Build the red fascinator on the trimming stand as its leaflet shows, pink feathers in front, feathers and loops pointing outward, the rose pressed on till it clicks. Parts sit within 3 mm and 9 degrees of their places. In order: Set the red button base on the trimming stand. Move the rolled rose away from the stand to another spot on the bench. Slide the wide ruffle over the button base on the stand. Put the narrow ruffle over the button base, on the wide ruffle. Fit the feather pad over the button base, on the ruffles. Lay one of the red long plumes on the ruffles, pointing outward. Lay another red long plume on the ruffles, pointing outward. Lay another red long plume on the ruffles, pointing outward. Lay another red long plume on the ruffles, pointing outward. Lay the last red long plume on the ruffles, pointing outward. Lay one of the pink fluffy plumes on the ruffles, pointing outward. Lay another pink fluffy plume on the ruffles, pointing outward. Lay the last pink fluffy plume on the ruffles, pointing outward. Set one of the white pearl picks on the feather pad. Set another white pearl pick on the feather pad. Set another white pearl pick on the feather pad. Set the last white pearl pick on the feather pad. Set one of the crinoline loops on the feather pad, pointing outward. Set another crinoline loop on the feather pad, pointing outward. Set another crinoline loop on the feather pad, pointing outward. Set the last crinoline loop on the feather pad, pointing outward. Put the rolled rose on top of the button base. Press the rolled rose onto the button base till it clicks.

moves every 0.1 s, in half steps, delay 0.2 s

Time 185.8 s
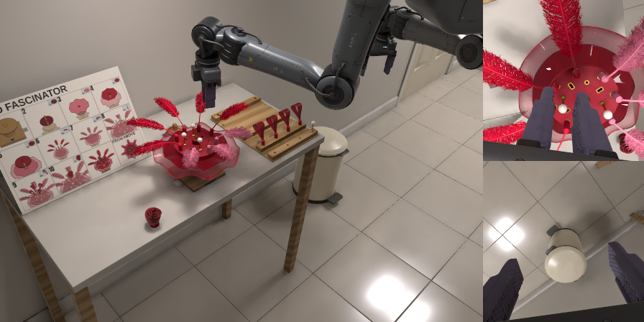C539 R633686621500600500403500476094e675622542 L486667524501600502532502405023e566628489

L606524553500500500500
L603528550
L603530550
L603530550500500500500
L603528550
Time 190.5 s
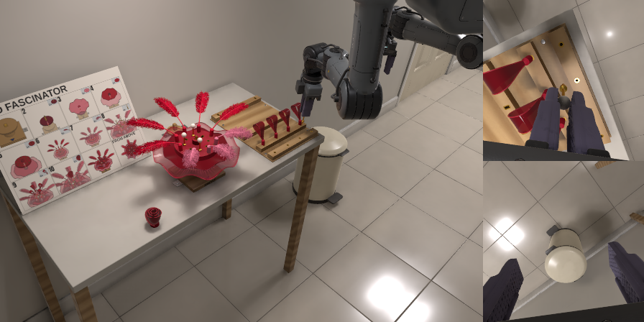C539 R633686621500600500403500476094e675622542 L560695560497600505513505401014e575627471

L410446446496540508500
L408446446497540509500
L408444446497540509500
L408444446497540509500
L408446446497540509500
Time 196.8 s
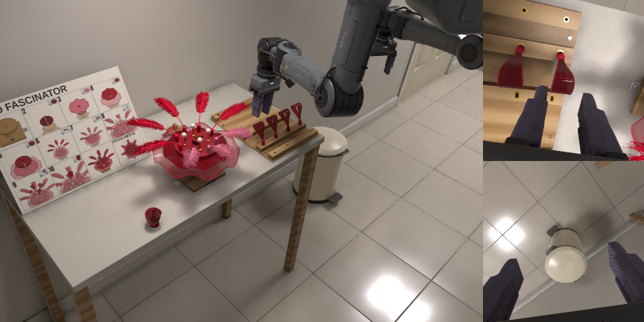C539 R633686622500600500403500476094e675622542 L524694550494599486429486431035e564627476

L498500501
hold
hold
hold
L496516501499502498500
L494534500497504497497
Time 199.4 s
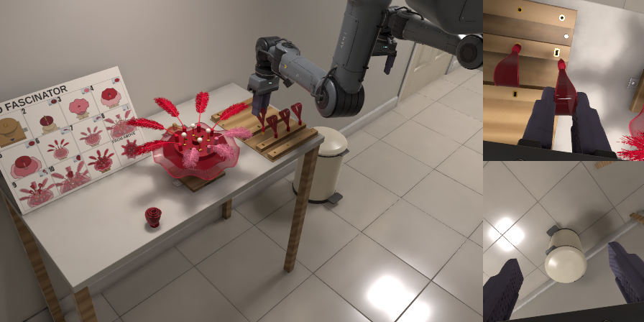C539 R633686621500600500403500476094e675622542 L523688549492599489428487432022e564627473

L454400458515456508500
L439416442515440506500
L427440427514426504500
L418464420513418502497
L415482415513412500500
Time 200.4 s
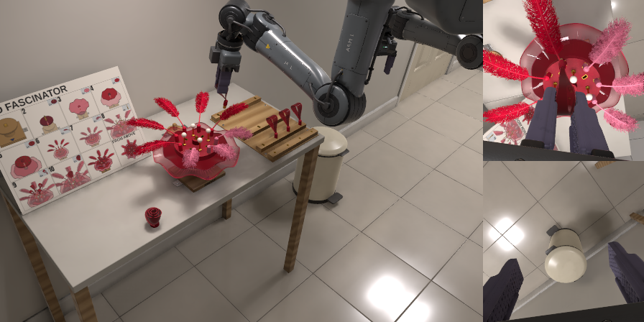C539 R633686621500600500403500476094e675622542 L490653517486599500536505407019e561624462

L434548427501428485500
L455570447497448480500
L475572468497468480500
L491558486497486484500
L499536496497496491500
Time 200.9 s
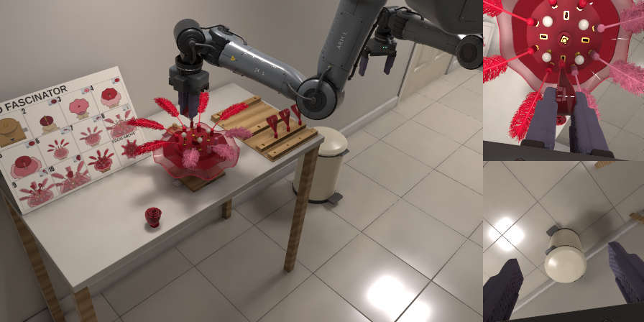C539 R633686621500600500403500476094e675622542 L470665495502600497590497456019e549624472

L502516499
hold
hold
hold
L499516498501500497500
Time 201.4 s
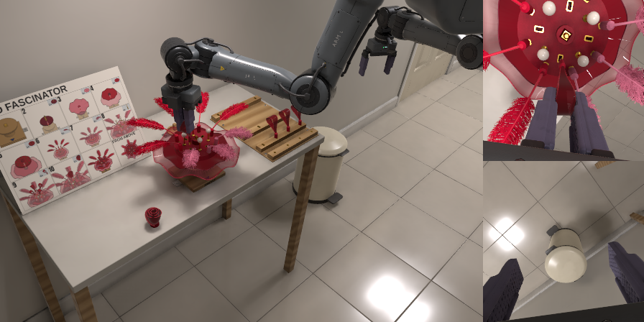C539 R633686621500600500403500476094e675622542 L470672494508600496591491460019e548624474

L497530499503500495500
L498534501
L500528500
L499518498500500500500
L500506500
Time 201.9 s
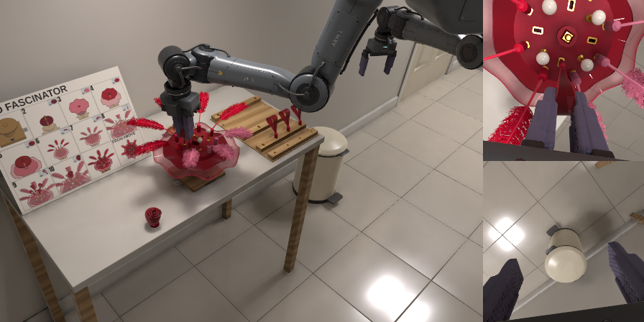C539 R633686621500600500403500476094e675622542 L469678494510599497591489459019e548625479

hold
hold
hold
hold
hold
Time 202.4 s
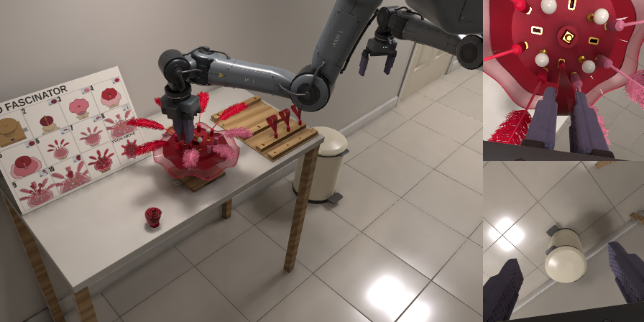C539 R633686621500600500403500476094e675622542 L469679494510599497591489459019e549625479

hold
L500500500500500500518
hold
hold
hold
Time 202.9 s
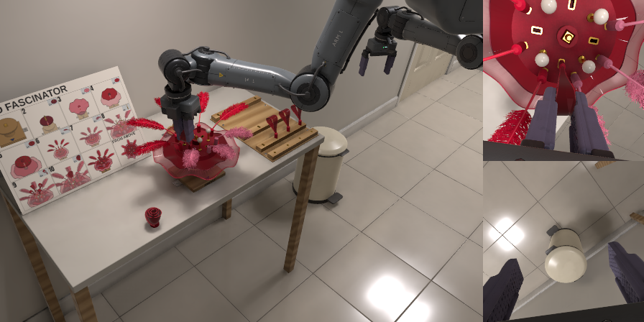C539 R633686621500600500403500476094e675622542 L469679494510599497591489459019e548625479

hold
hold
hold
hold
hold
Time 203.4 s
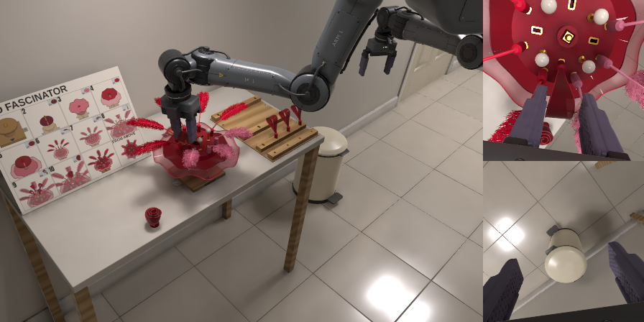C539 R633686621500600500403500476094e675622542 L469679494510599497591489459037e549625479

L500482500
L500464500
L501460502500502500500
L506466506500506500500
L521480520502518499500
L538492538504532499497
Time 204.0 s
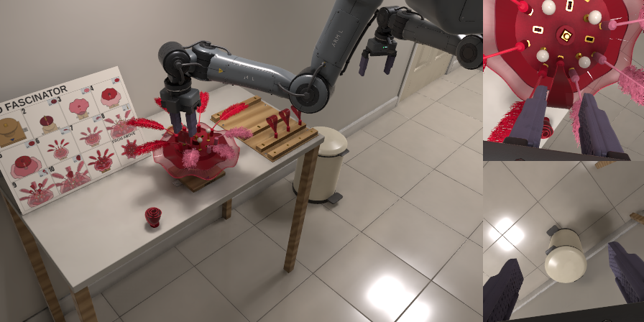C539 R633686621500600500403500476094e675622542 L470673494510599497590489459037e548624476

L560500560506548500500
L576502576507562502500
L585506584507570502500
L585508585507572502500
L586508587506574500500
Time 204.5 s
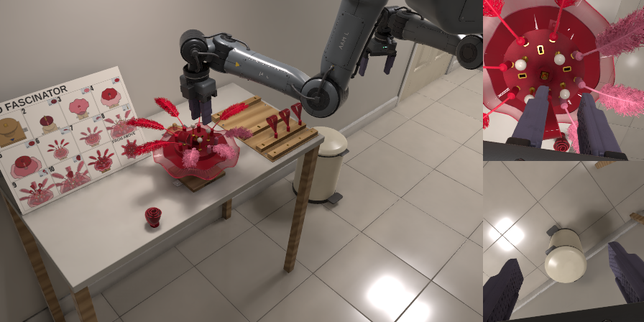C539 R633686621500600500403500476094e675622542 L482670507508600497570492429034e557626474

L587508589506574500500
L586508587507574502500
L586510587505574503500
L588514587504572501500
L585518585504572501500
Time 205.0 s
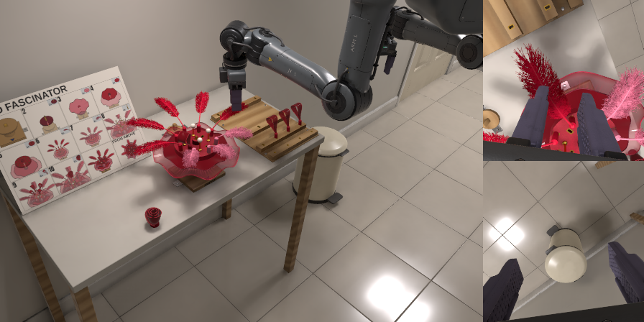C539 R633686621500600500403500476094e675622542 L506672531505600498506498400034e570627474

L583532584505570503500
L576548578503564503500
L561566562503552501500
L540578544502536499500
L522570522500520500500
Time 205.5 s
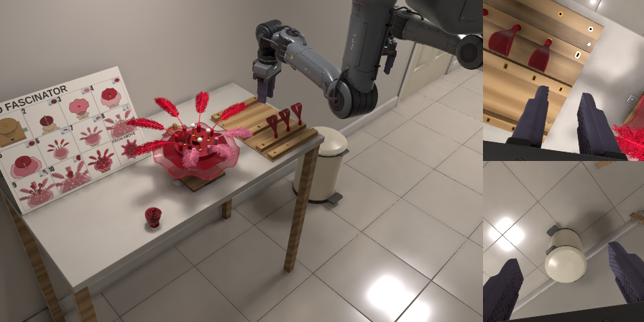C539 R633686621500600500403500476094e675622542 L529680555501600499442500418034e572628477

L509550508
L500526500
L497508499502500499500
hold
hold
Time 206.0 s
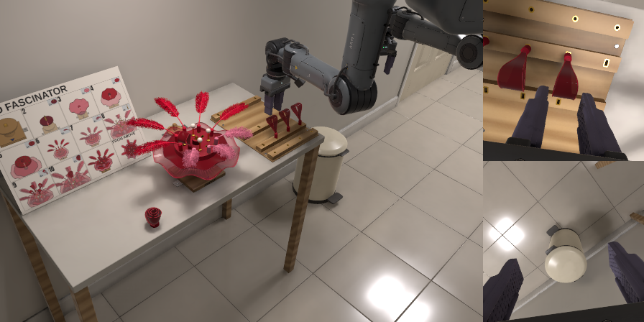C539 R633686621500600500403500476094e675622542 L535696561501600499428500430034e574628481

L499518498497500499500
L499536498496500495497
L500542500
L501536502
L501522497
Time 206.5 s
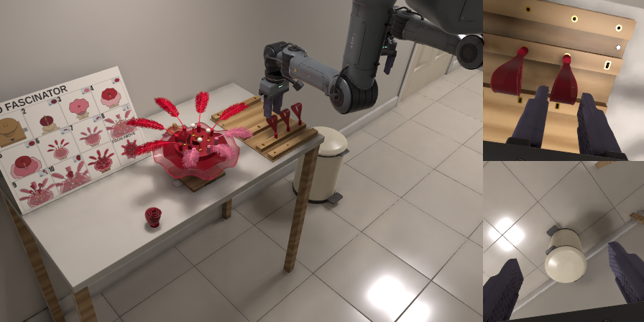C539 R633686621500600500403500476094e675622542 L535700560503600498428501431034e575628483

L500508500
L500502500500500500497
hold
L500498500500500500497
hold
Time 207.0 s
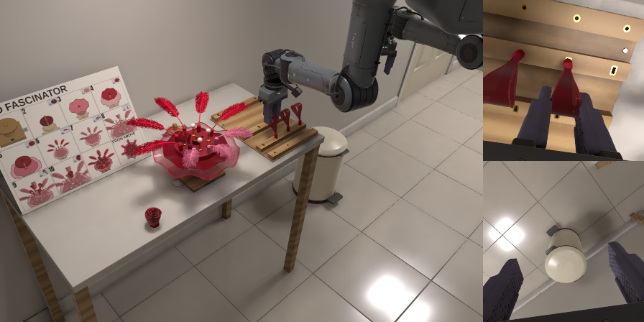C539 R633686621500600500403500476094e675622542 L535705561504600498428501431028e575628485

hold
L500500500500500500497
L498498501
L498486501
L500466500501500502497
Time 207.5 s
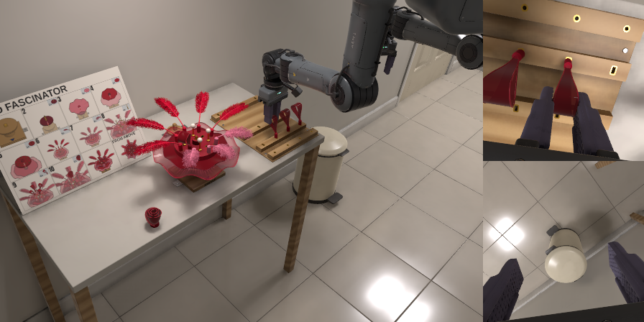C539 R633686621500600500403500476094e675622542 L535705561504600498428501431024e575628485

L501442502508500504500
L497422503517500507500
L492404503523500511497
L485392499525498513500
L472390490524496515500
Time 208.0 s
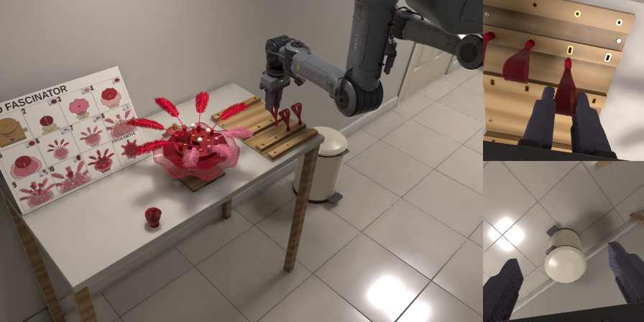C539 R633686621500600500403500476094e675622542 L534690561499600506428504431021e577628480

L456394481522494516500
L437408468518492515497
L423424458513488515500
L410446450509486514500
L403464442504484513500
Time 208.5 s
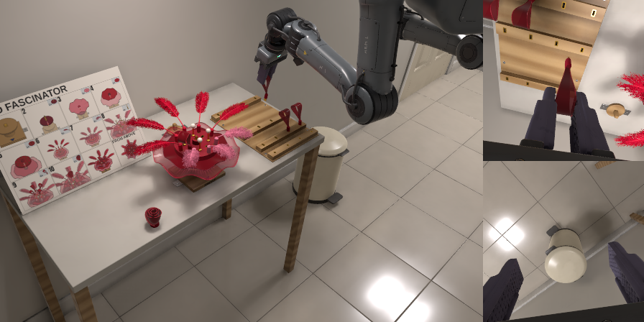C539 R633686621500600500403500476094e675622542 L522662556484595526431508428019e582626469

L399480439499482511500
L397492437497484509500
L395498438497484509500
L396502435496482508500
L398506433494482506500
